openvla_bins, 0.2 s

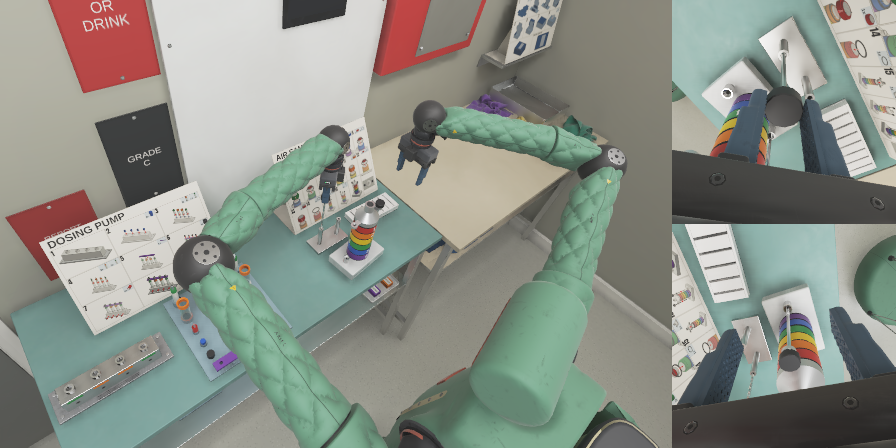R 228 -155 1275, -12 65 75, 65 62 -43, 70. L -32 -89 1275, -12 65 75, 7 -75 66, 28. Base. Camera 1152, 12 -65 -75

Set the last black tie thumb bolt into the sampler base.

128 128 128 128 128 128 163 133 106 103 128 127 127 44 128 128 128
